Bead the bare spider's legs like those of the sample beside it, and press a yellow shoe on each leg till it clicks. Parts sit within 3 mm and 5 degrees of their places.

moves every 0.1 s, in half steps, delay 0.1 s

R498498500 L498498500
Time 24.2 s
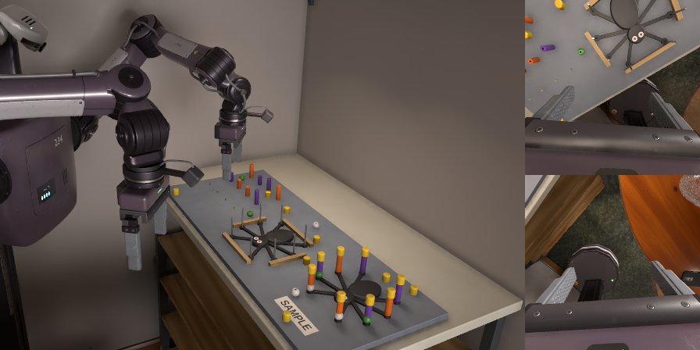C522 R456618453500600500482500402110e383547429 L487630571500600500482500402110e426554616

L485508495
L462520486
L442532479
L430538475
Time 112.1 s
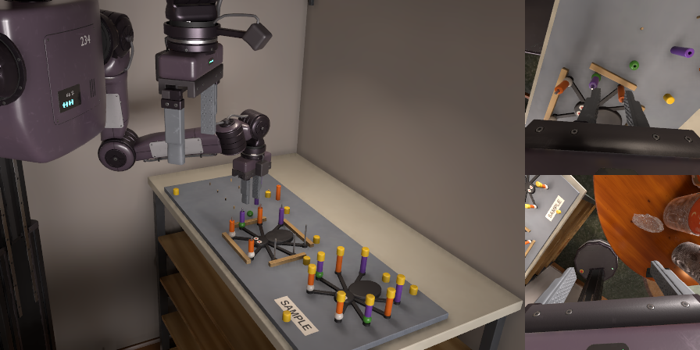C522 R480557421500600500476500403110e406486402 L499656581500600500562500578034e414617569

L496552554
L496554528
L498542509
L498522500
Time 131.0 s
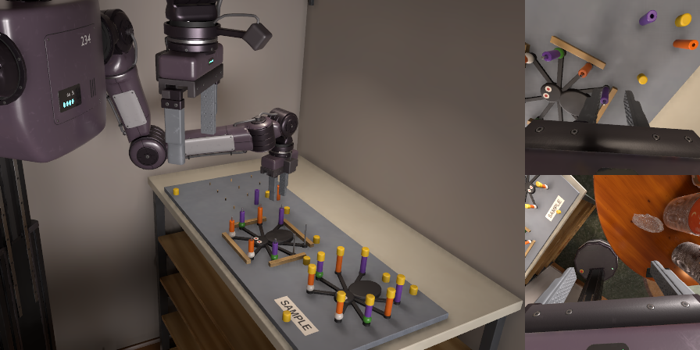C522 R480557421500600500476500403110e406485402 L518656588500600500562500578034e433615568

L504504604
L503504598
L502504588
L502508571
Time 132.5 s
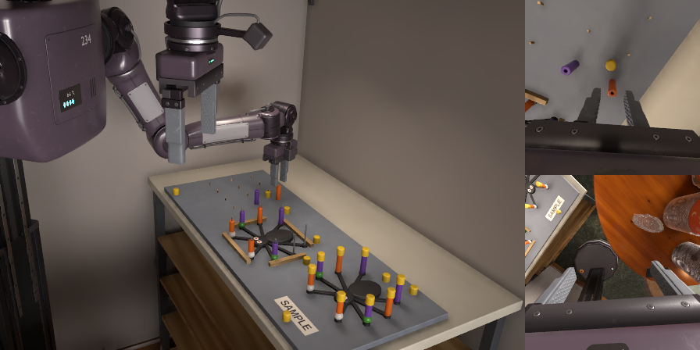C522 R480557422500600500476500403110e406485402 L520661620500600500562500578034e443610574

hold
L498522499
L498546499
L498540499
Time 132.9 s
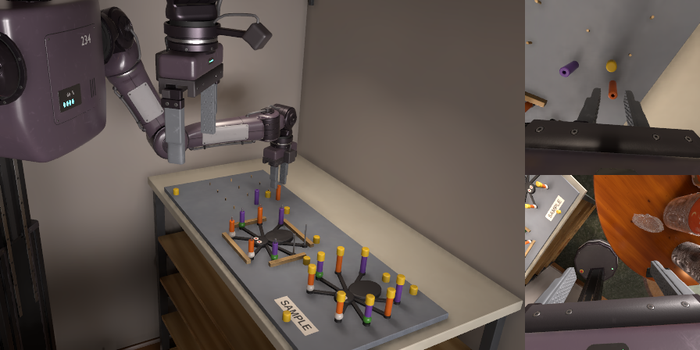C522 R480557422500600500476500403110e406485402 L520664620500600500562500578034e444610573

L500520498
L500508500
hold
hold
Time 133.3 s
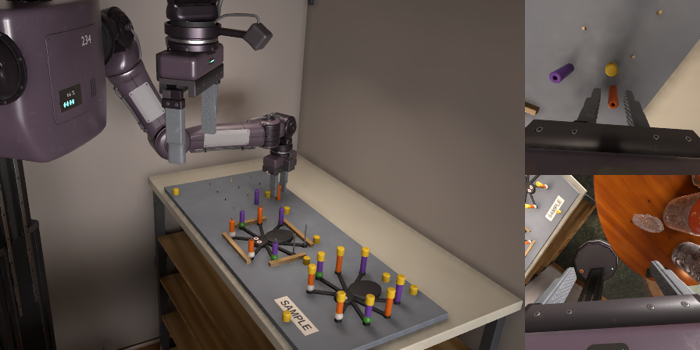C522 R480557422500600500476500403110e406485402 L520669619500600500562500578034e445610572

hold
L496496499500500500466
hold
L498498499
hold
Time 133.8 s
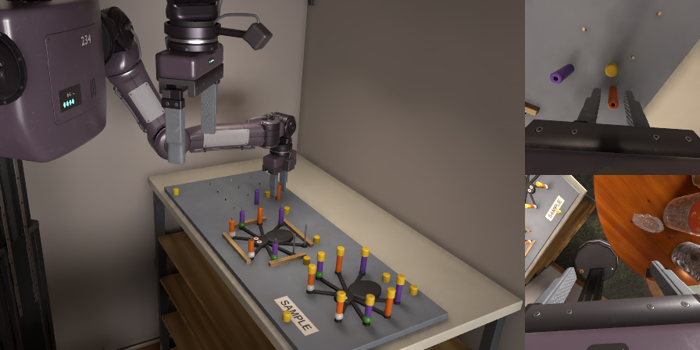C522 R480557422500600500476500403110e406485402 L520669620500600500562500578028e445610572

hold
hold
hold
hold
L498480499
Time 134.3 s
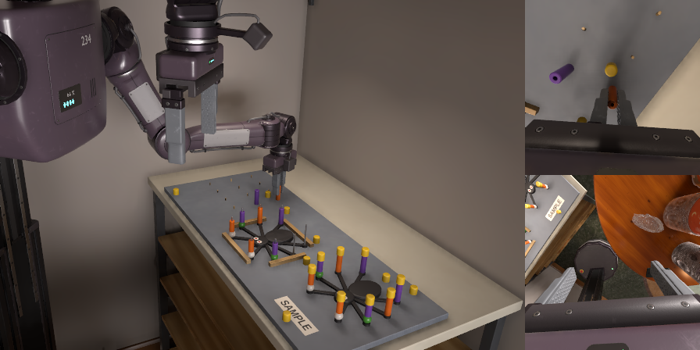C522 R480557422500600500476500403110e406485402 L520669620500600500562500578012e445610572

L498452499
L499430486
L501422463
L503436434
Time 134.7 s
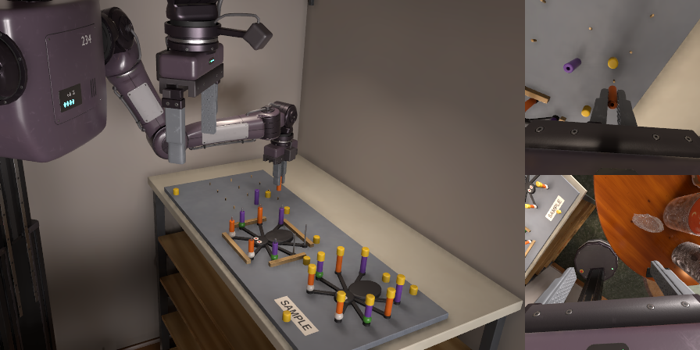C522 R480557422500600500476500403110e406485402 L520658618500600500562500578012e443610574

L507464408
L510486393
L511492389e490510474
L509494389
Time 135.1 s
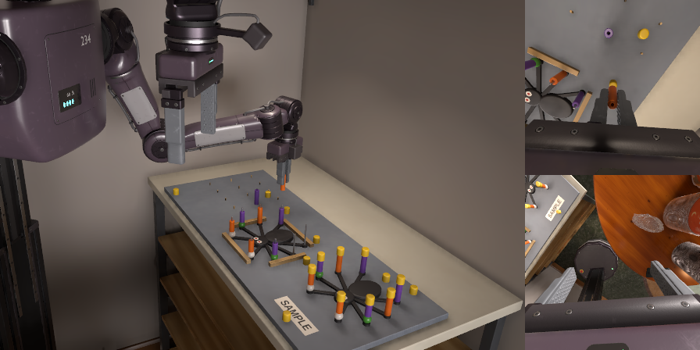C522 R480557422500600500476500403110e406485402 L522651597500600501562500578012e440611573

L507494391
L509492391
L509492391
L509492391
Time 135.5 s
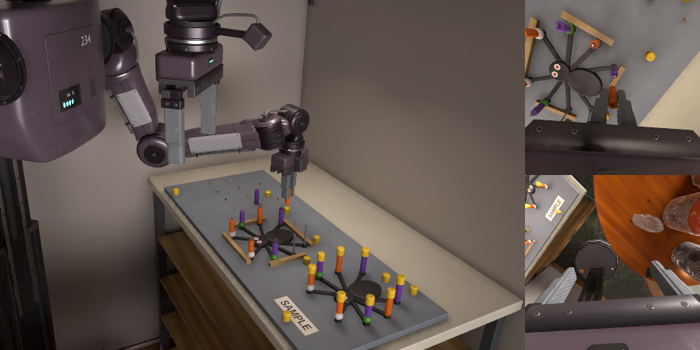C522 R480557421500600500476500403110e406485402 L525650570500600501562500578012e439613567

L509492391
L510494395
L510496403
L506500421
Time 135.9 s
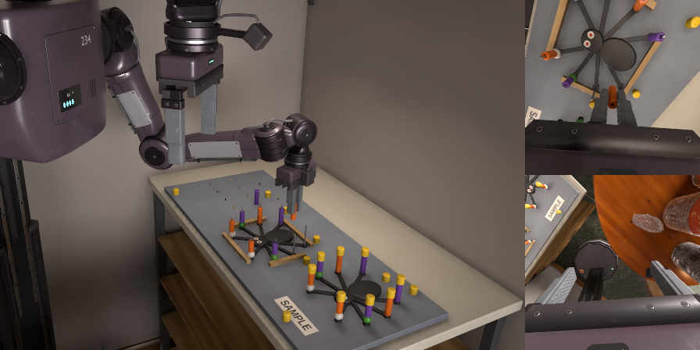C522 R480557421500600500476500403110e406485402 L527649547500600501562500578012e443612562

L503508444
L501510471
L500508490
hold
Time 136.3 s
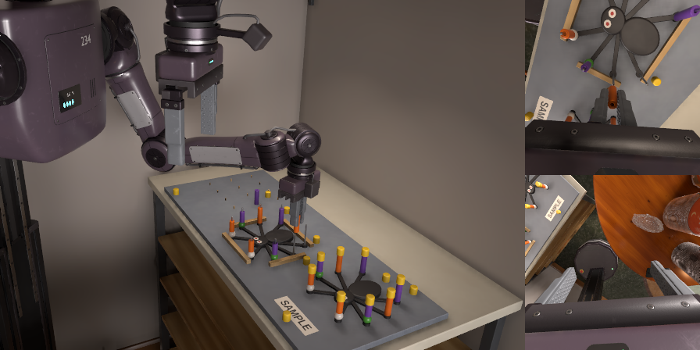C522 R480557421500600500476500403110e406485402 L528651539500600500562500578012e444612559

L499500502
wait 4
L497498503
hold
hold
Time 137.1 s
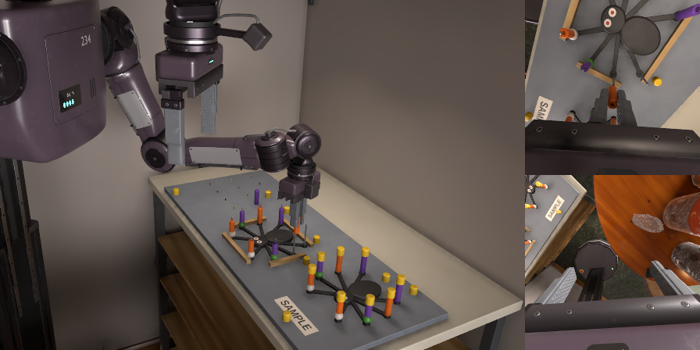C522 R480557421500600500476500403110e406485402 L528651539500600500562500578012e444612559

hold
L497504505
L496510507
L493512506
L493510504
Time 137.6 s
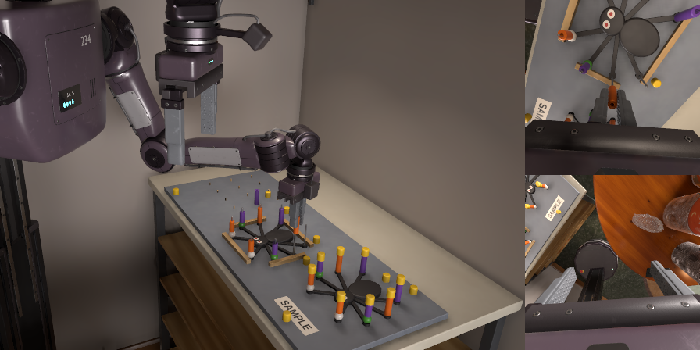C522 R480557421500600500476500403110e406485402 L528652540500600500562500578012e443612558

L496506501
L498504500
hold
hold
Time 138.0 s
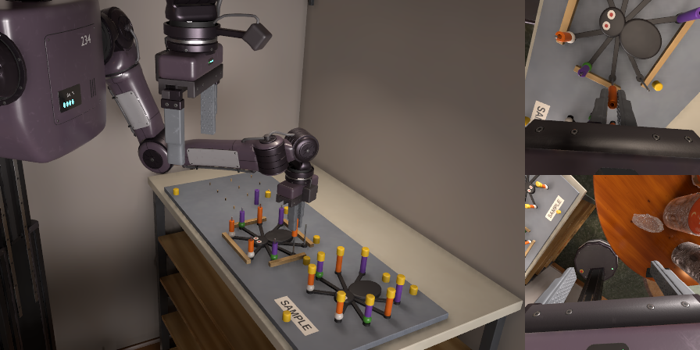C522 R480557421500600500476500403110e406485402 L527654540500600500562500578012e442612558

hold
L500506500
L500516500
L498540500
L498558500
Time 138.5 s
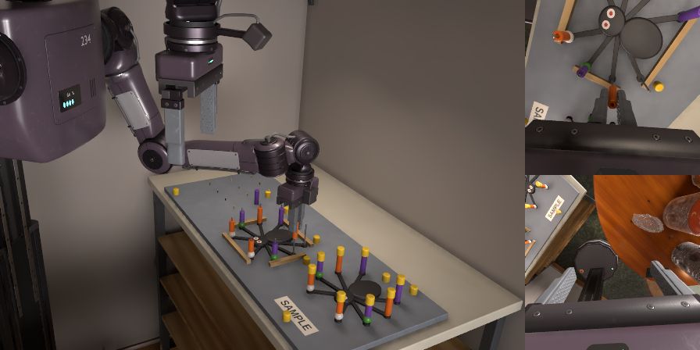C522 R480557421500600500476500403110e406485402 L528657540500600500562500578012e442613556

L496552501
L498536500
L498518500
hold
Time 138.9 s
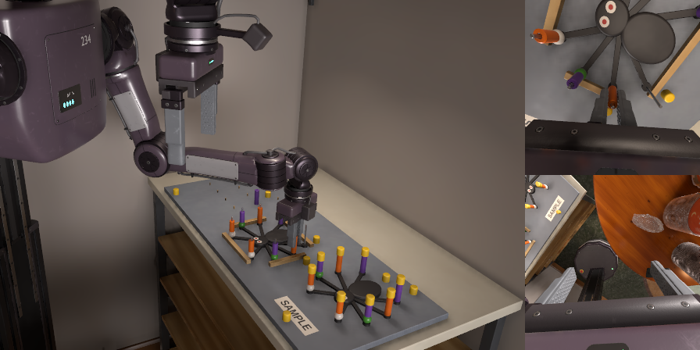C522 R480557421500600500476500403110e406485402 L528667540500600500562500578012e441613552

hold
L496498501500500500522
hold
hold
hold
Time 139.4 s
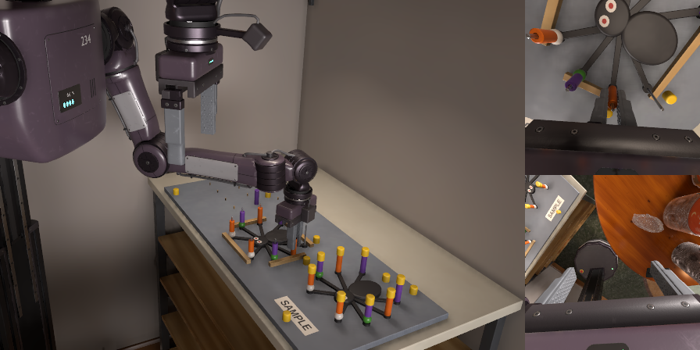C522 R480557421500600500476500403110e406485402 L527667540500600500562500578015e440613552

hold
hold
L499494502
L499470502
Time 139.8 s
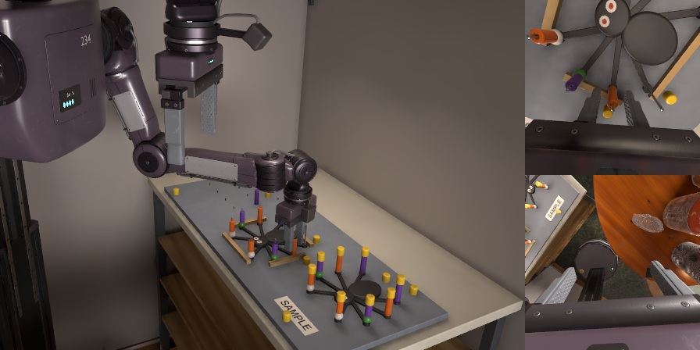C522 R480557421500600500476500403110e406485402 L527667540500600500562500578034e440613552

L499444502
L493436516
L486444536
L476468565
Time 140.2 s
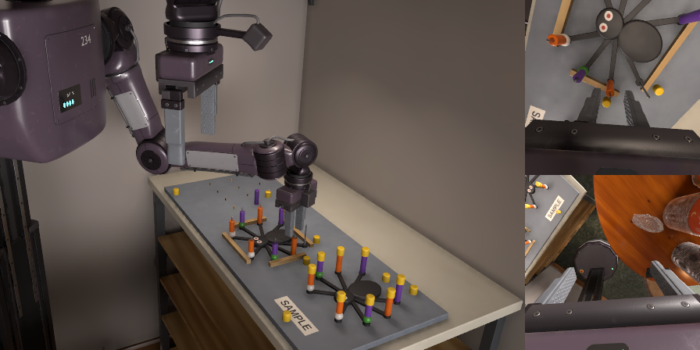C522 R480557421500600500476500403110e406485402 L526655544500600500562500578034e441613559

L467492588
L464504599
L464506601
L464506601
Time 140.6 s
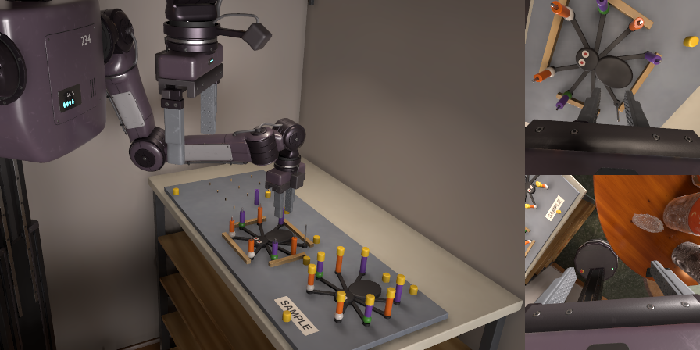C522 R480557421500600500476500403110e406485402 L519655564500600500562500578034e433615566

L464506599
L464504599
L464504599
L464504599e486502501
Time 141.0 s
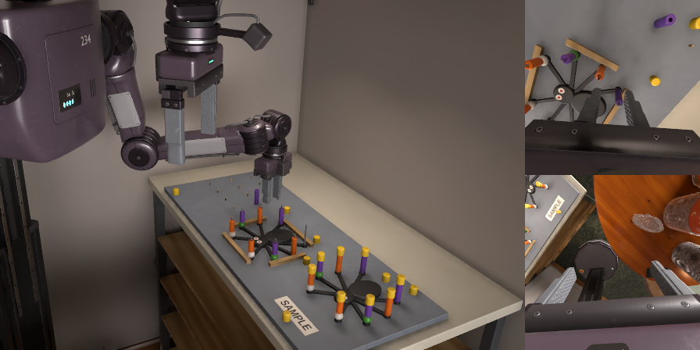C522 R480557421500600500476500403110e406485402 L513656584500600500562500578034e428616568

L463506597
L468504590
L472506581
L479514558
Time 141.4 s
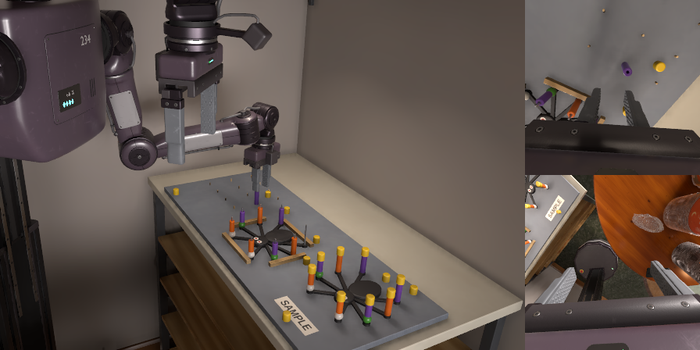C522 R480557422500600500476500403110e406485402 L505658606500600500562500578034e426616569

L485520534
L493512514
L497502503
hold
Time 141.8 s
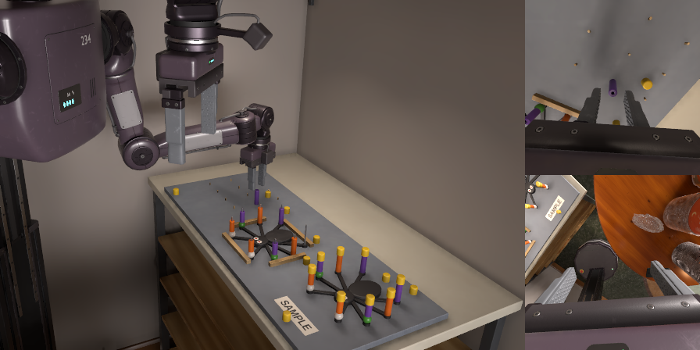C522 R480557422500600500476500403110e406485402 L503660611500600500562500578034e426616569

hold
hold
hold
L500498498
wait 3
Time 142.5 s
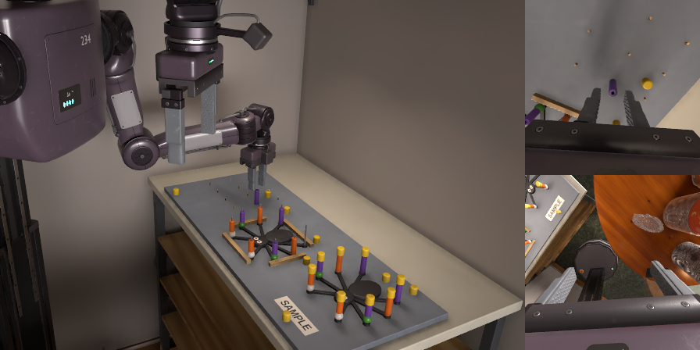C522 R480557422500600500476500403110e406485402 L503660611500600500562500578034e426616569

L498524500
L500546500
L500542498
L498522500
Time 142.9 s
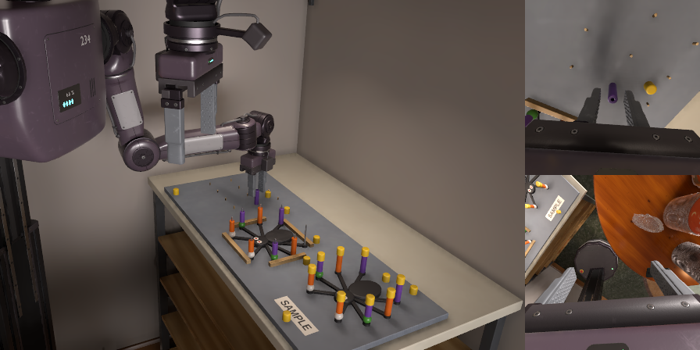C522 R480557422500600500476500403110e406485402 L504668611500600500562500578034e427616566

L498508499
L498500499
hold
hold
L498498500500500500466
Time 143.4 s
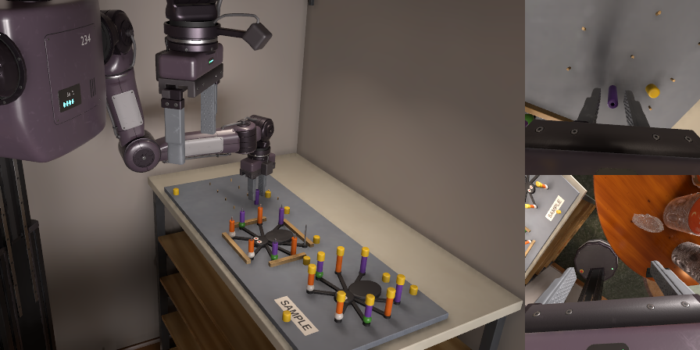C522 R480557422500600500476500403110e406485402 L503669611500600500562500578034e427616566

hold
hold
hold
hold
hold
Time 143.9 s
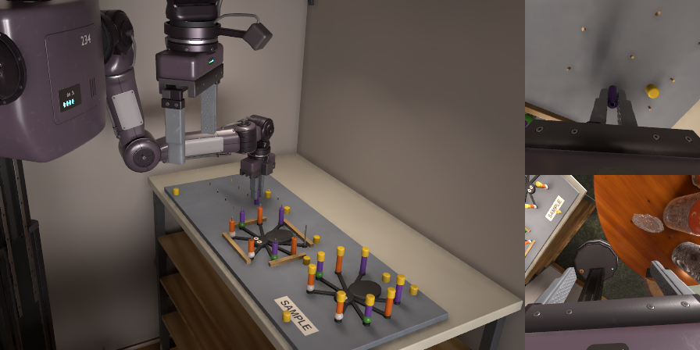C522 R480557422500600500476500403110e406485402 L503669611500600500562500578012e427616566

L498494499
L498468499
L501440496
L509424479
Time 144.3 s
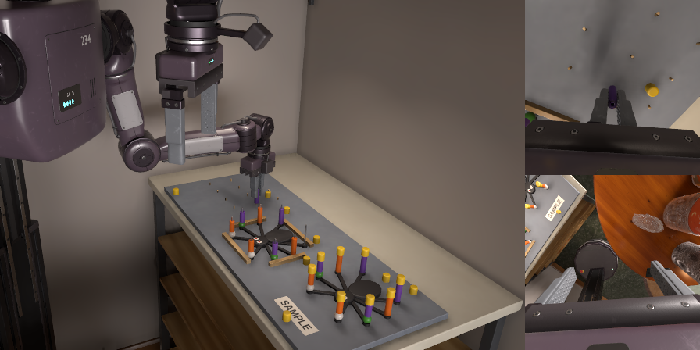C522 R480557422500600500476500403110e406485402 L504666611500600500562500578012e427616567

L521426458
L535450432
L545476413
L549488404
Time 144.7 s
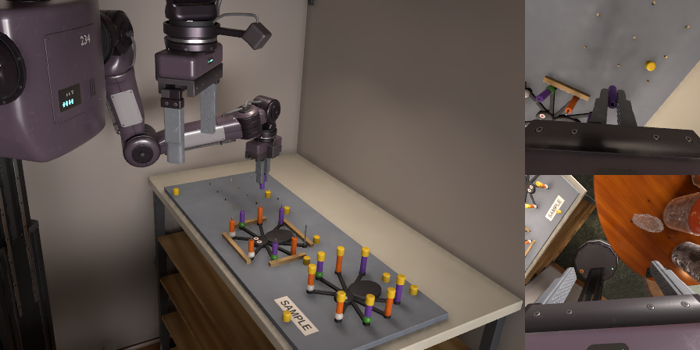C522 R480557422500600500476500403110e406485402 L510652600500600500562500578012e429615572

L551490404
L552490406
L552490406
L550492406
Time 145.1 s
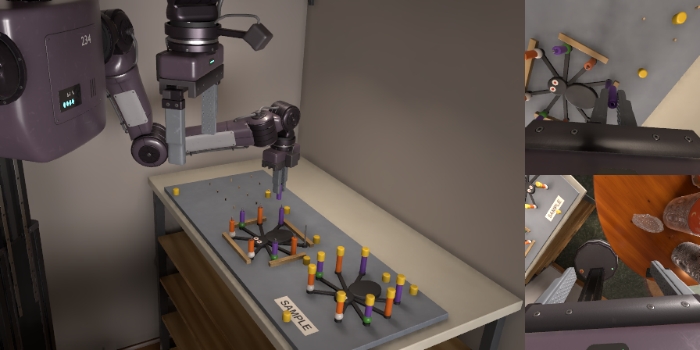C522 R480557421500600500476500403110e406485402 L522650579499600501562500578012e437613569

L550492406
L547492411
L541496420
L531504441
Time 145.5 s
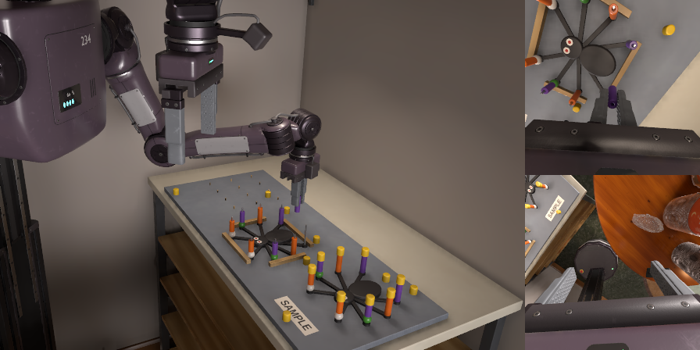C522 R480557421500600500476500403110e406485402 L531649561499600501562500578012e445611564

L518510463
L507508484
L501504498
hold
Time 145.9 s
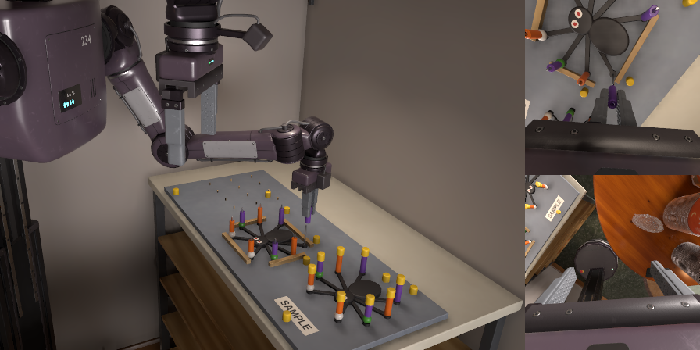C522 R480557421500600500476500403110e406485402 L536650551500600500562500578012e450609559

hold
hold
L494504501
L493508504
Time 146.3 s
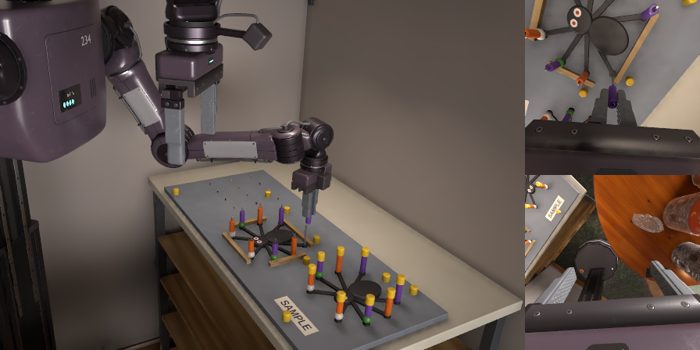C522 R480557421500600500476500403110e406485402 L536651552500600500562500578012e450609559

L491510506
L491512506
L494516501
L498522499
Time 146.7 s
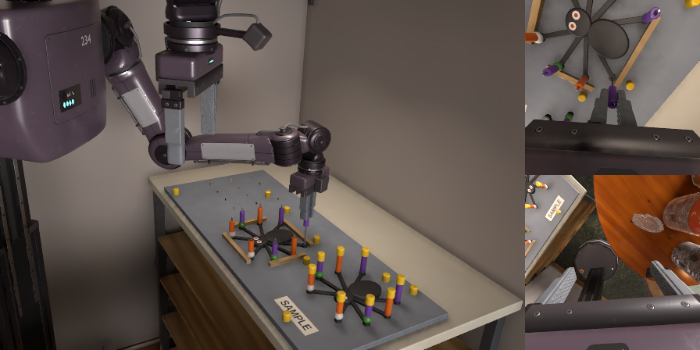C522 R480557421500600500476500403110e406485402 L535654552500600500562500578012e448610558

L500542500
L500558500
L498552499
L496534501
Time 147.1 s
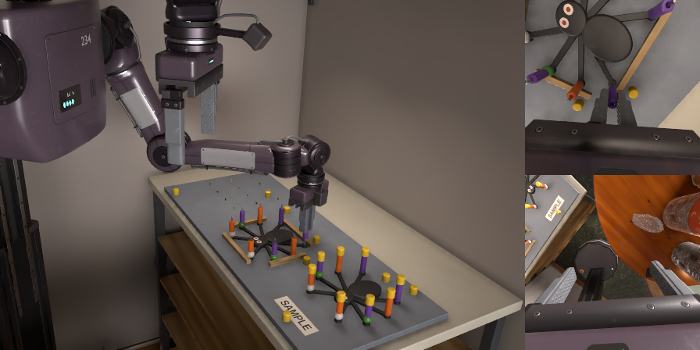C522 R480557421500600500476500403110e406485402 L536664552499600500562500578012e448610555

L497516503
L498504500
hold
L498498500
hold
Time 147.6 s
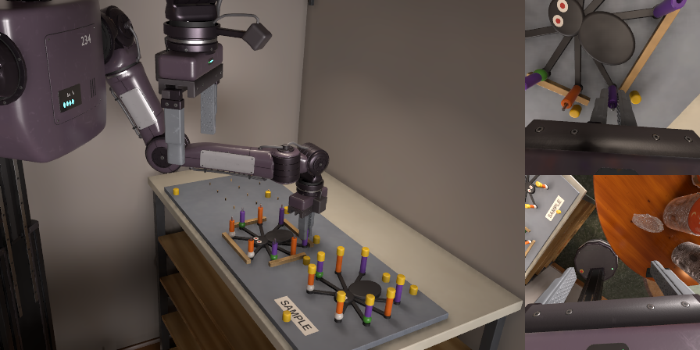C522 R480557421500600500476500403110e406485402 L536667552500600500562500578012e447610553

hold
hold
L497498503
hold
hold
hold
L498498500500500500522
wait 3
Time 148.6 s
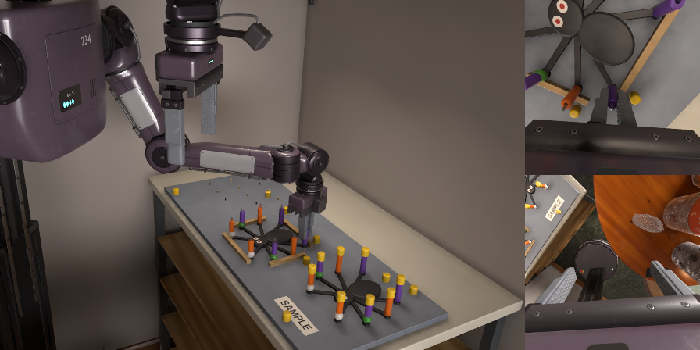C522 R480557421500600500476500403110e406485402 L535667552500600500562500578012e447610553

hold
hold
hold
hold
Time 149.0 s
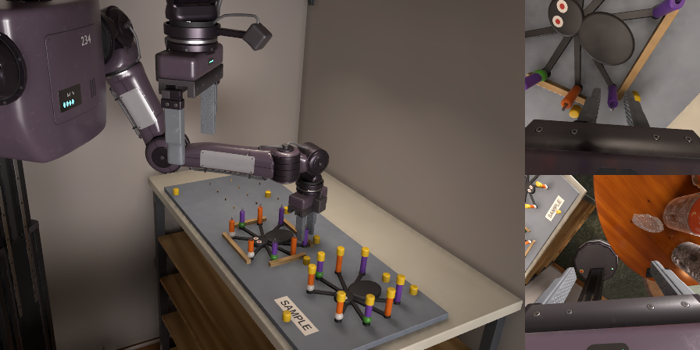C522 R480557421500600500476500403110e406485402 L535667552500600500562500578034e447610553

L498482500
L498454500
L493436514
L486434536
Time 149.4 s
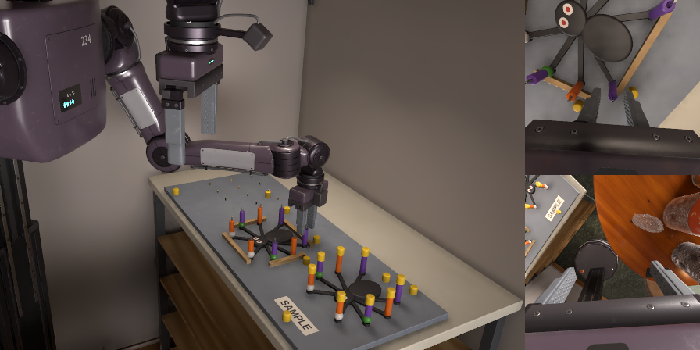C522 R480557421500600500476500403110e406485402 L535659553500600500562500578034e447610557

L478452563
L471482587
L464504601
L465512603
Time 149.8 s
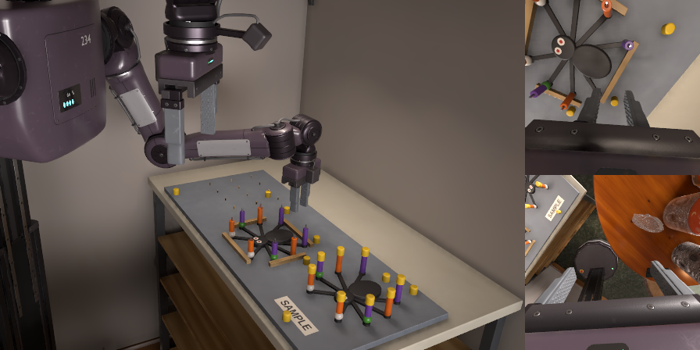C522 R480557421500600500476500403110e406485402 L529654571500600500562500578034e443612565

L465512603
L465510603
L464510601
L464512601
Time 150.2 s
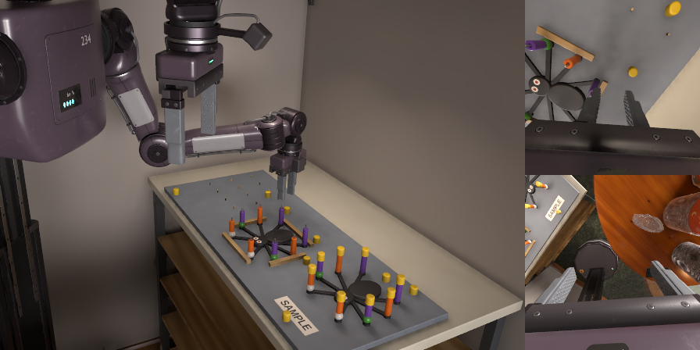C522 R480557421500600500476500403110e406485402 L523656591500600500562500578034e439613568

L464512601
L466510600
L467516596
L471526585
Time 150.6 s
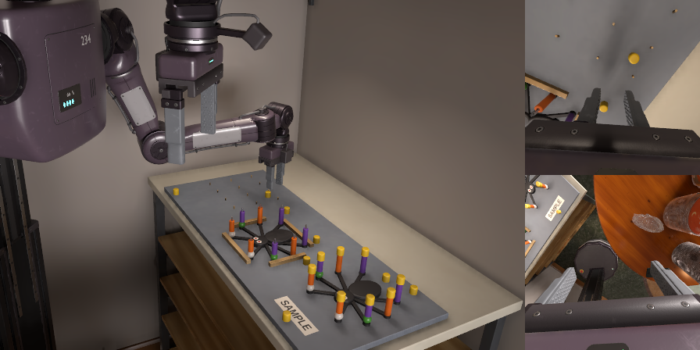C522 R480557422500600500476500403110e406485402 L516659613500600500562500578034e438612572

L479534560
L487538532
L493530512
hold
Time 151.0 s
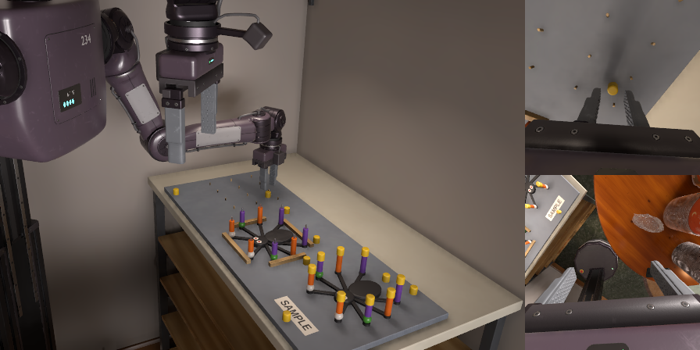C522 R480557422500600500476500403110e406485402 L512667624500600500562501578034e440611573

hold
hold
hold
hold
hold
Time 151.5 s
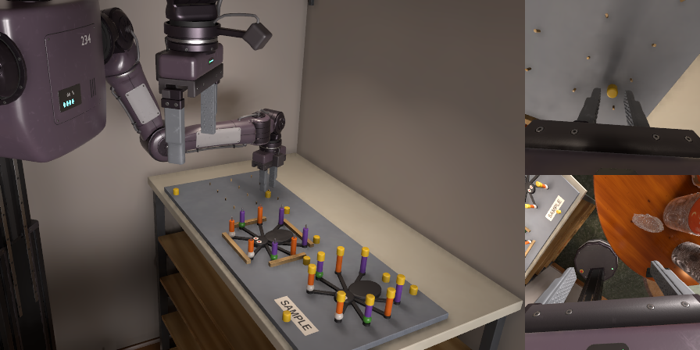C522 R480557422500600500476500403110e406485402 L512668624500600500562500578034e440611573

L499498496
hold
hold
hold
L498512499
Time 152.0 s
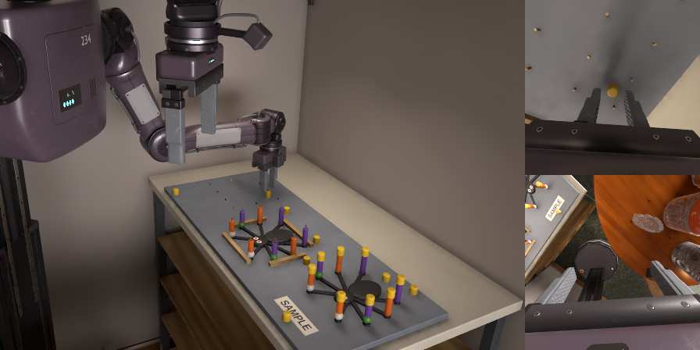C522 R480557422500600500476500403110e406485402 L512668624500600500562500578034e440611572

L498526500
L500526500
L500516498
L498506499
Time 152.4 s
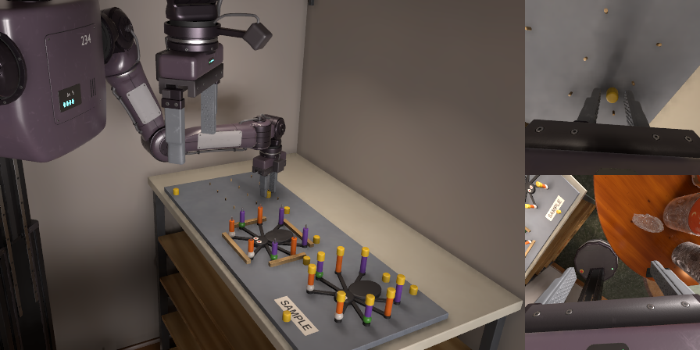C522 R480557422500600500476500403110e406485402 L512673624500600500562500578034e441611572

hold
hold
L498498499500500500466
hold
hold
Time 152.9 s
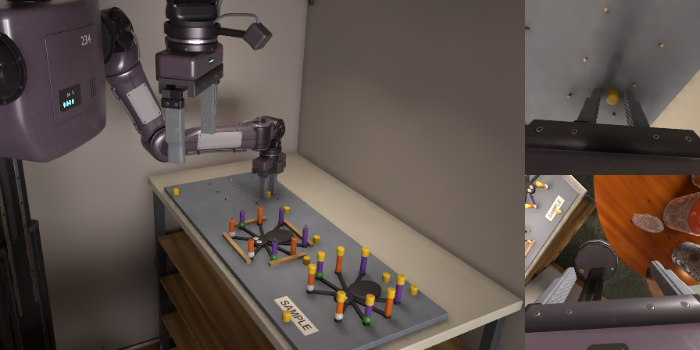C522 R480557422500600500476500403110e406485402 L512673624500600500562500578033e441611571

hold
hold
hold
L497494497
L496478484
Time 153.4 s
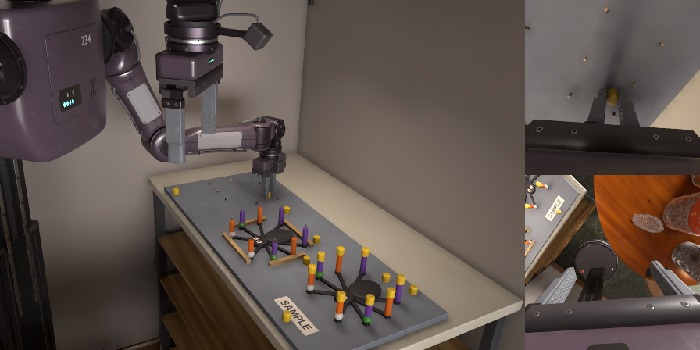C522 R480557422500600500476500403110e406485402 L512673624500600500562500578017e441611571

L494462466
L490456441
L487458417
L486462407e453516482
